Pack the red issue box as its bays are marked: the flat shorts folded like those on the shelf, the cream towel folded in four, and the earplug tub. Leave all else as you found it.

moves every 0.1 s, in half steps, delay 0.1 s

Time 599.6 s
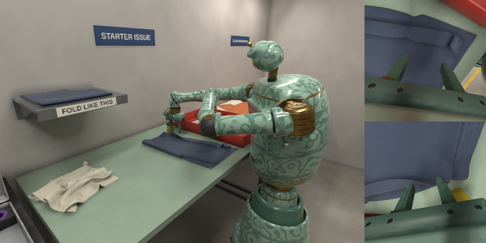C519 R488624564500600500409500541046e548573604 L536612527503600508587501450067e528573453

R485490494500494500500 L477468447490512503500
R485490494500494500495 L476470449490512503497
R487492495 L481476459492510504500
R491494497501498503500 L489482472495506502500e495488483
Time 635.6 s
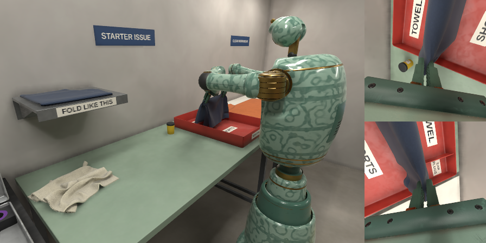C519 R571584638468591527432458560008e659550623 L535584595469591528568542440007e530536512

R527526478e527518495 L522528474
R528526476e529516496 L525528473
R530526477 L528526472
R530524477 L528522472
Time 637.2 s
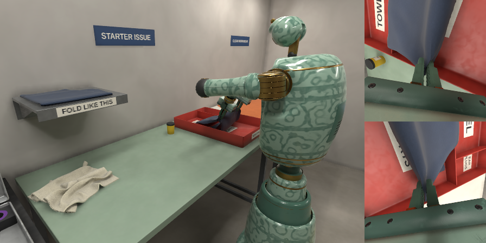C519 R595605617469592526431460561008e682555619 L559605574470591528569541440007e527543507

R525520484499500497500 L522520476
R518514487 L513512481497500501500
R511506493 L506506489
hold
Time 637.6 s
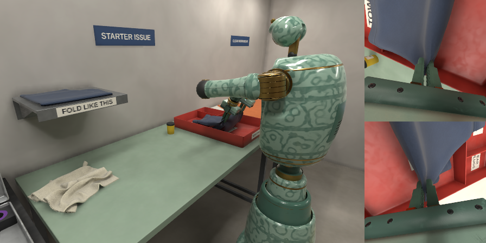C519 R599608614470592525431461561008e686555618 L563608571471592527569539439007e528545508

hold
hold
hold
hold
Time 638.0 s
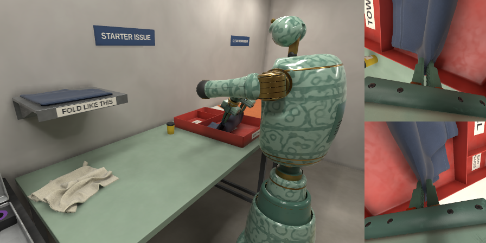C519 R600608614470592525431461561008e686555618 L563608571471592526569539439007e528545508

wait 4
R508506496 L503506491
R512514492 L509514486498500499500
R518520487501500498500 L515520482
R521524484 L516524480496500499500
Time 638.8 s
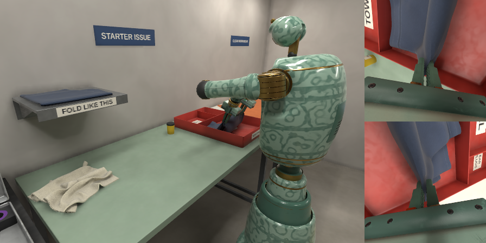C519 R601610612470592525431461561008e687555618 L565610569472592526569539439007e528547508

R523526483499500497500 L519526477
R523526483499500497500 L519526477
R523526483 L519526477498498499500
R525526484501500498500 L521526478496498499500
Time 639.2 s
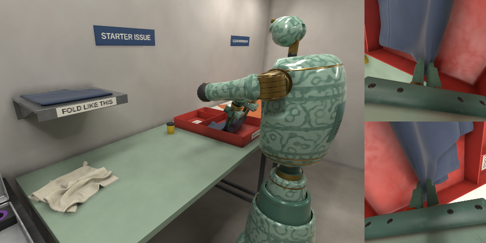C519 R605615609472593524430463561008e689556617 L569615566473593525570537439007e529549508

R526526482499500497500 L521526478
R524526481 L519526477
R524526481501500498500 L519526477498500499500
R523526483 L520526475
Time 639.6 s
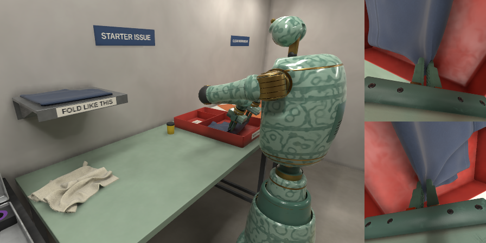C519 R609620605473593523430464562008e692556615 L573620562473593524570536439007e531553508

R525526484501500498500 L522526476
R525526484 L519524477496500500500
R520520486501500498500 L515520482
R514514490 L509514486
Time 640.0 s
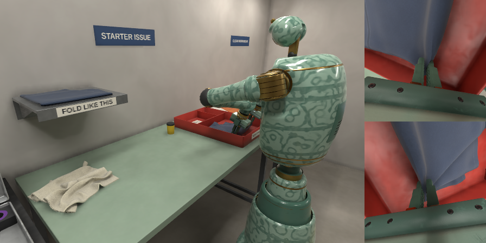C519 R614626601473594522429465562008e694557614 L578626558474594524571535438007e532556509

R508508496 L503508491
hold
hold
R504500501
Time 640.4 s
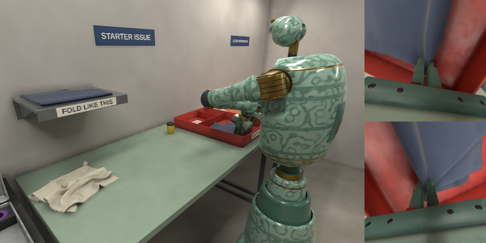C519 R615628600474594522429465562008e695558613 L579628557474594523570535438007e533558509

R504500501501500498510 L500500496498500499503
R504500500 L500500494
R503498497500500500505 L500498494498498499508
R504498495 L502498494
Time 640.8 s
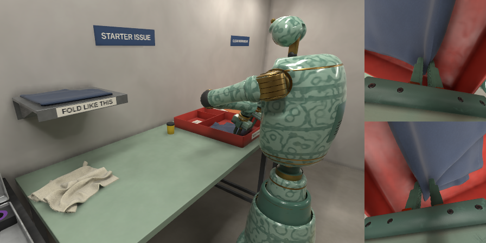C519 R616628600474594522429466562019e695557613 L579628556475594522571534438019e533558508

R503498497499500497509 L503496497500500500510
R503498497 L503496497
R503496497500500500510 L503496497498500499509
R504496495500500500500
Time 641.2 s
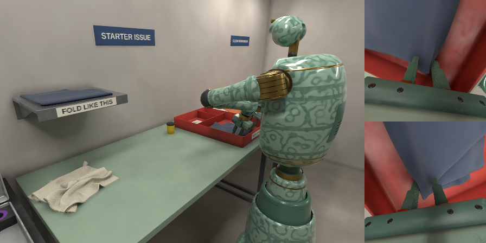C519 R617627599475594522429467562038e695557614 L580627556475594522571533438038e533557509

R504494495498500499500 L503494497498500499500
R504484495495500496500 L504482495497500497500
R504468495494500493500 L507468494494500493500
R503454497492500488500 L505454493492500488500
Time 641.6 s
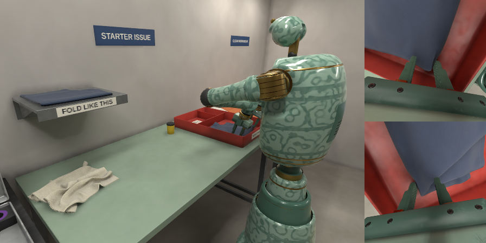C519 R618624598477595519428470563038e696555614 L581623555478595520572530437038e532555509

R503446499490502488507 L500446494488500487508
R499442504490502488500 L492442493490498488500
R495442509491502490511 L487442495493498491512e479466488
R488442515493504491500 L480444497494496493500
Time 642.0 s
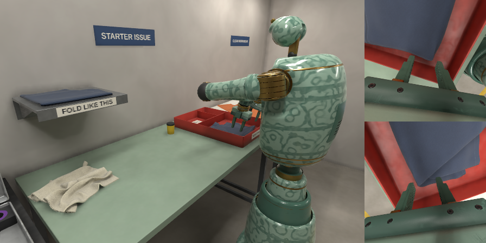C519 R618613599485598513427480565051e694552616 L580613554485598514574520436052e529548508

R485444518494504493506 L474446497492496493506
R482444521494504493500 L469444497492496493500
R482446521494504493507 L468446499494496493506
R479446522494504493500 L468446499494496493500
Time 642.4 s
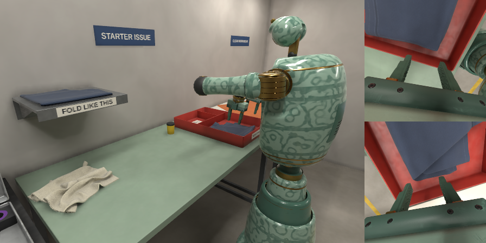C519 R614601603490599509428487568064e690549618 L574601553490599508576513437064e524541505

R481446523494504493506 L468446499494496493507
R482446521494504493500 L468446499494496493500
R482446521494504493507 L471446498495496492506
R482446521494504493500 L469446497495496492500e487472478
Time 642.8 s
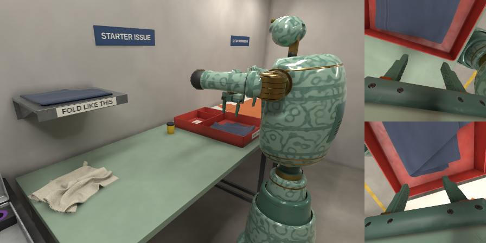C519 R610588608495600504429494571078e682545622 L567588553496600503579505439077e519531499

R482448521494504493500 L468446499496496494503e490474481
R485458518496502494500 L475458499495496496500
R491470512498502495500 L484470498497498497500
R496484505 L494484500
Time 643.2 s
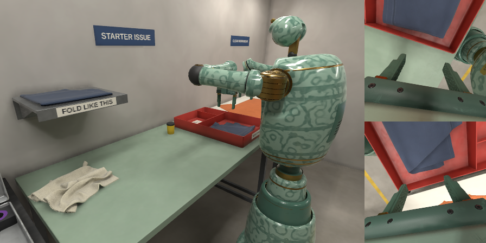C519 R607579612500600500431500572078e677540623 L561579553500600500580500441080e518526495

R499494502500500500503 L498494499
hold
hold
hold
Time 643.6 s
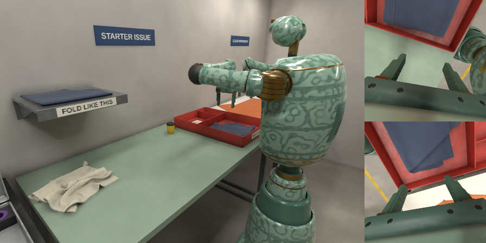C519 R606579612500600500431500572081e676540623 L561579553500600500580500441080e517525495

hold
hold
hold
L498500499
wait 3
R500518504500500500489
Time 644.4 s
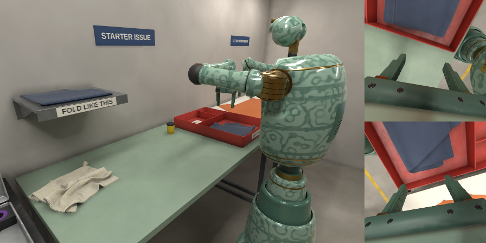C519 R606579612500600500431500572081e676540623 L560579553500600500580500441080e517526495

R500540511500498500472
R502558518500496500500
R501568522500494500482
R502574522500494500500
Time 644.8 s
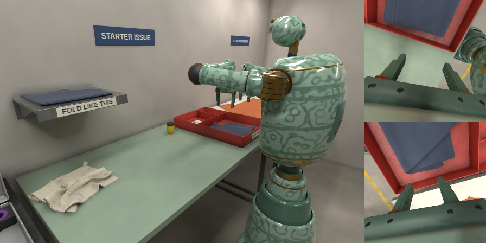C519 R606588615500600500429500571038e677544623 L560579553500600500580500441080e517526495

R501574522502494501483
R501574522502494501500
R501576522500494500491
R501576520
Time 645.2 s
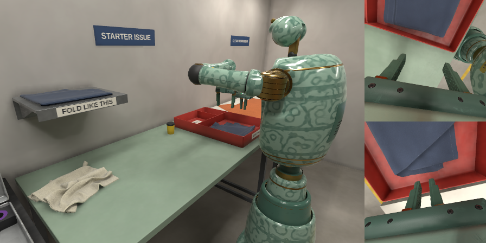C519 R607604620500600500426501567007e679552621 L560579553500600500580500441080e517526495

R501576515502496501500
R498576510
R500576506501500503493
R499560504
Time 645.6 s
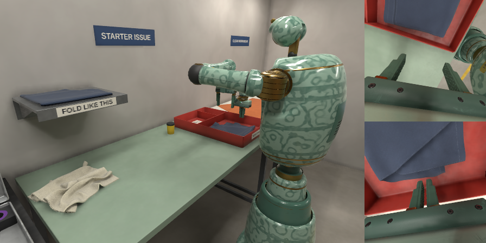C519 R606621623501600500425501566000e678559619 L560579553500600500580500441080e517526495

R499542502
R500522500
R500506500
hold
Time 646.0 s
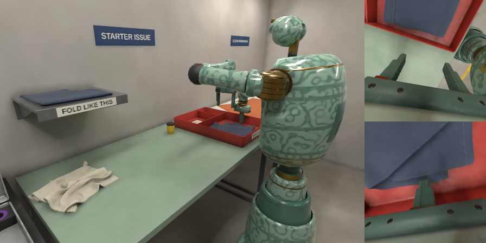C519 R606629624500600500425500566000e678563617 L560579553500600500580500441080e517526495

hold
R500506500
R502514501
R502520501
R502518501
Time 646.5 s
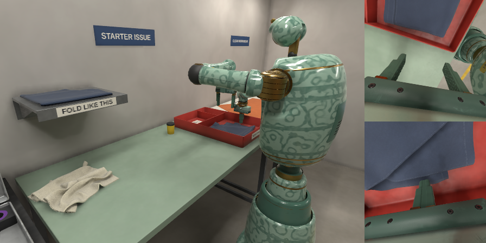C519 R606630624500600500425500566000e678564617 L560579553500600500580500441080e517526495

R502518501
R502516501
R497510503
R492502505
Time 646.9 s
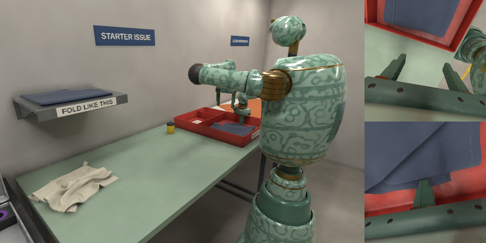C519 R607634624500600500425500566000e678566616 L560579553500600500580500441080e517526495

R488502508
R486502508
R488502508
R489502507
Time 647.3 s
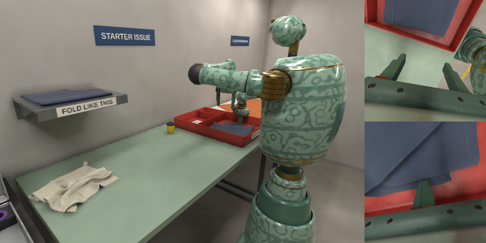C519 R605635626499600500425500566000e676566616 L561579553500600500580500441080e517526495

R488502508
R486502508
R488502508
R489502507
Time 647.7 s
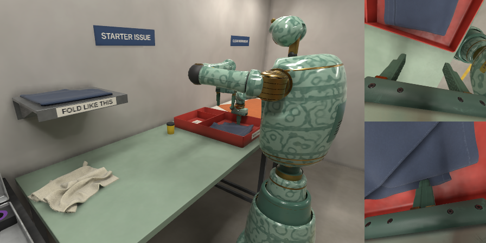C519 R602635627499600500425500566000e673567616 L561579553500600500580500441080e517526495

R492502504
hold
hold
R500480500500500500510 L495502496500492500500
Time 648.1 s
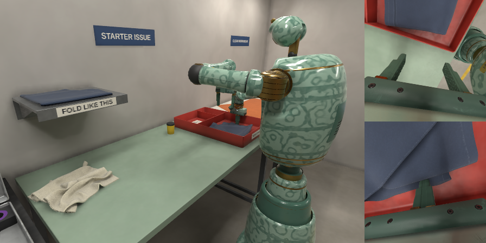C519 R601635628500600500425500566000e671567616 L561579553500600500580500441080e517526495

R500456500 L488504491500486500497
R496436499 L481506487500480500500
R495428492500502500505 L477508481502476501500
R492432486500512500500 L475508480502474501500
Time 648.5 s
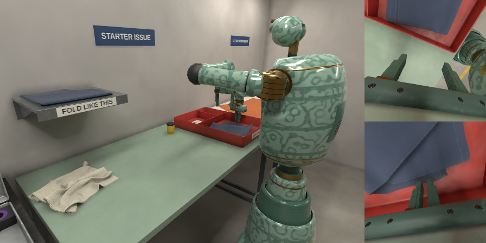C519 R600625628499600500425499566015e672562619 L558580551500600501587500450077e515525491

R490442481500524500504 L477508481502472501500
R487452478498530499500 L477508481502472501500
R484458475498530499504 L477510481502474501497
R481464472500530500500 L477508481500474500500
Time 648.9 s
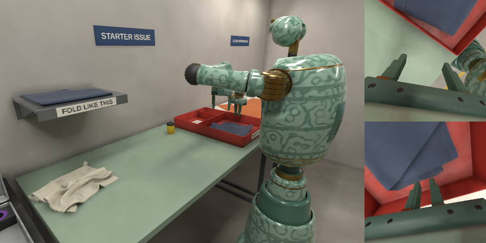C519 R598614625499600500435499576019e671559620 L553582547499600502594501466077e513525487

R481464472500532500505 L477508481500474500500
R483464472498532499500 L477508483502474501500
R483464470498530499504 L475508480502474501497
R481466470500530500500 L475508480502474501500
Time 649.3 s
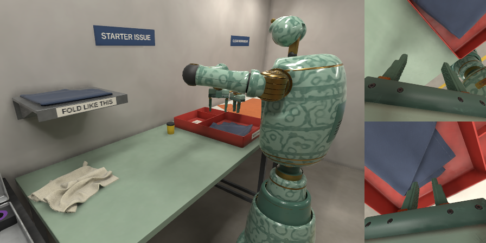C519 R594606619499600500455500589028e667555622 L548584543499600503599502485074e511525481

R480468469500532500503 L477508481502474501500e490510471
R476474466500532500500 L477508481502474501500e491506471
R473480464499532502504 L477508481502474501500e491506471
R467486462499530504500 L475508482502474501500e493502472
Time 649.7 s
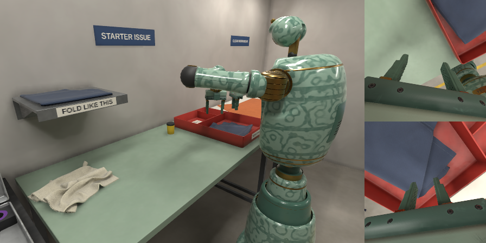C519 R589599612500600501480499598039e660551623 L542586539498600504600502507071e508526473

R466490460499530504503 L475510480500472500496
R464490459501530503500 L477508481502472501500
R465494457501530503503 L477508481502474501500
R464494459499530504500 L477508481502474501500
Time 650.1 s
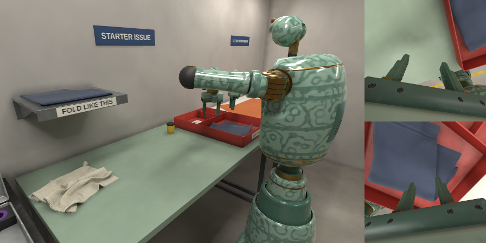C519 R582598604498600501499499600042e653549623 L537588536497600505597502525067e507526469

R464494459499532504504 L477508483502474501500
R464492459500532504500 L477508483502474501500
R463492456500532504503 L475508480502474501496
R465492457501530503500e454496487 L475508480502474501500
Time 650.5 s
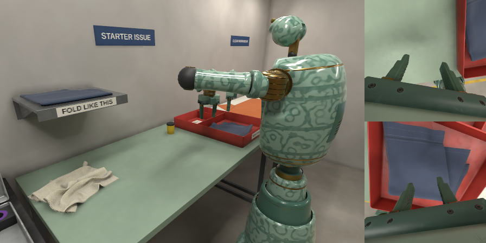C519 R575596596496600502523499597049e644548621 L532590532496600505590502544067e507526463

R464494459499530502503 L477508481503474499500
R464494459499530504500 L477508481503474499500
R464492459500530504504 L477508481500474500500
R465492457500532504500 L477508481500474500500
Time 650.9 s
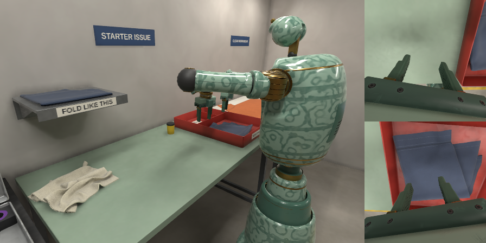C519 R566595586495600504547499588059e631545617 L526592527495600506578500562063e506527456

R466494460500530504500 L477508483502474501497
R474494467499524502500 L482506485502480501500
R483496477499516502500 L489504490502486501500
R492498488 L496502494
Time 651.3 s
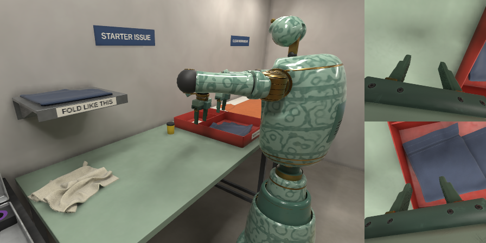C519 R559594578494600506564500577059e623542614 L522594524494600506567500574060e506528452

L499500497499498502500
R500498500500500500500
hold
hold
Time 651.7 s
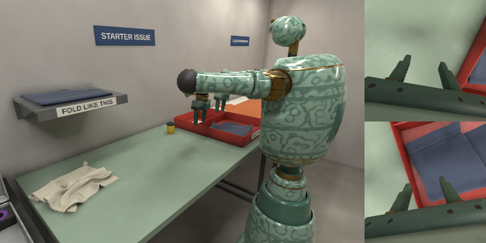C519 R558594578494600506565500576059e623542613 L521594523493600506565500576060e506528452

hold
B500501500
B501505501
B501511502
B502517503
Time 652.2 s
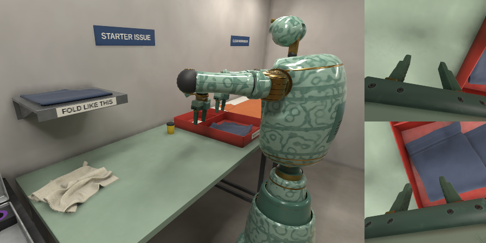C519 R557594577493600506565500576059e621542612 L521594523493600506565500576060e505527450

B503522505
B503528506
B504533506
B505539507
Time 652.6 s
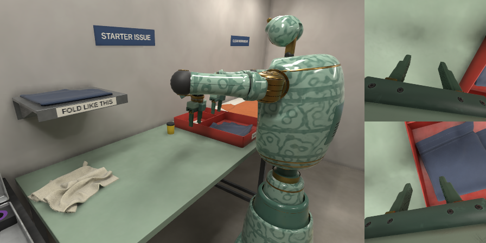C519 R548594568493600505564500577059e610542604 L512594514493600505564501577060e497527440

B505543509
B505548510
B506551510
B507555511
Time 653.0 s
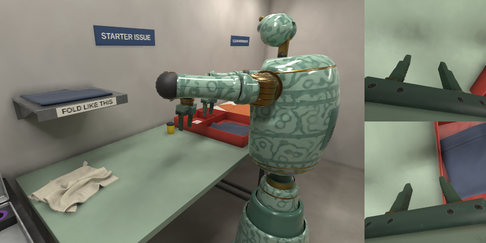C519 R534594555493600505562500578059e598542593 L500594500493600505562500578060e487527428

B507558512
B507562513
B507563513
B508566513
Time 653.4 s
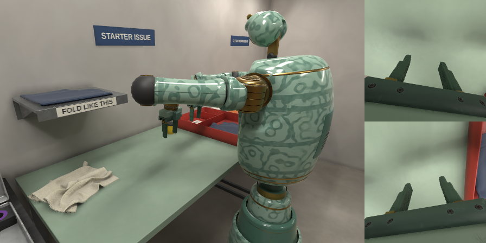C519 R514594535493600505559500581059e576542575 L481594478493600505560500580060e472527406

B508567513
B507567513
B507567513
B508567514
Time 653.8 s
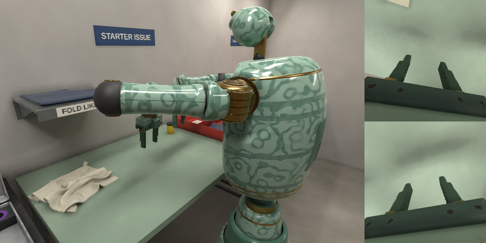C519 R489594507493600505556500583059e546542547 L459594449492600505556500583060e450528373

B508567514
B508566513
B507565513
B507562513
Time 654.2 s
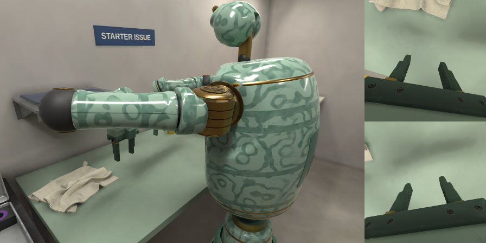C519 R468594482493600505552500585059e523542524 L440594423492600505553500585060e434527346

B507559512
B507556511
B506552510
B505548510
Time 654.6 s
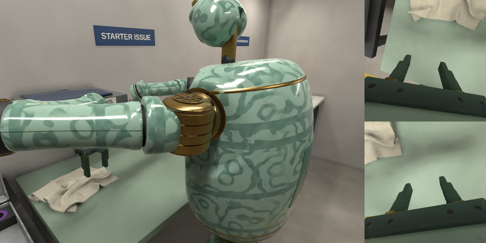C519 R452594461493600505550500587059e509542509 L426594401492600504550500587060e425528328

B505543509
B505539508
B504534506
B503529505
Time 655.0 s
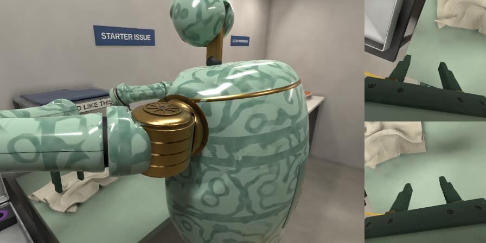C519 R438594442493600504547500588059e492542489 L414594381492600504547500588060e413528306

B503523505
B502517504
B501511502
B501505501
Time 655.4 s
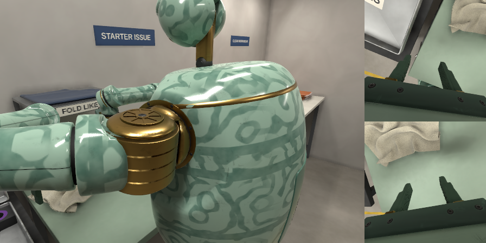C519 R432594433493600504546500589059e486542483 L408594372492600504546500589060e410528299

hold
hold
hold
hold
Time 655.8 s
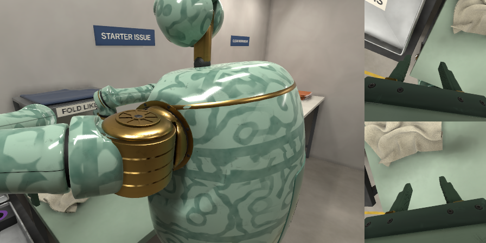C519 R431594433492600504546500589059e486542482 L408594371492600504546500589060e409528298

R500506500 L500504504500508500500
R500514504500502500500 L498508510500516500497
R500520506498504499500 L497514514498524499500
R499524508499504497497 L496516516498528499500
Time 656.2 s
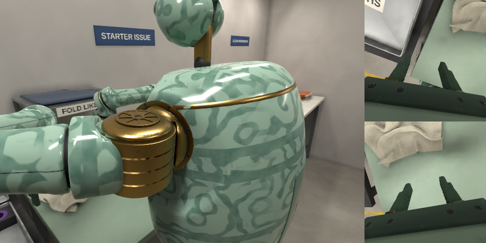C519 R431596433493600504547500588059e486544482 L408595373492600504553500585057e409529300

R499526508501504498500 L496518518500532500500
R500526506500504500500 L496518518500532500500
R500528506500504500500 L495518519498532499500
R499526508498504499500 L495518519499530497500
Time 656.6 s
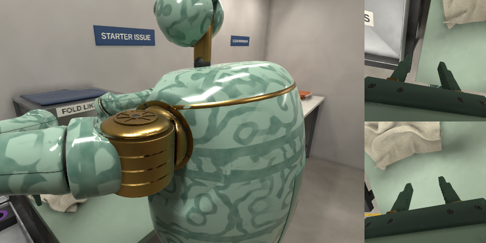C519 R431601434494600504549500587056e487547482 L407599376494600505569501572057e408532303

R499526508498504499500 L496516518501530498497
R500526506498504499497 L496516518500532500500
R500526506500504500500 L496516518500532500500
R500526506501504498500 L497518518498530499500
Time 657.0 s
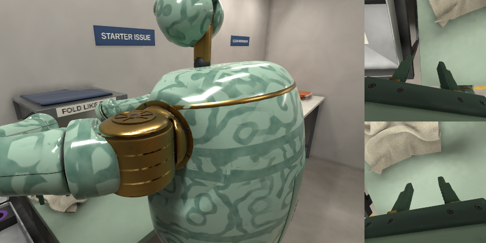C519 R431607436495600503552500586053e488551482 L405603380496600505585501552054e407537307

R499526508501504498500 L496518518498530499500
R500526506498504499500 L496518518500530500497
R500526506498504499500 L496518518500532500500
R497526508500506500497 L496518518498532499500
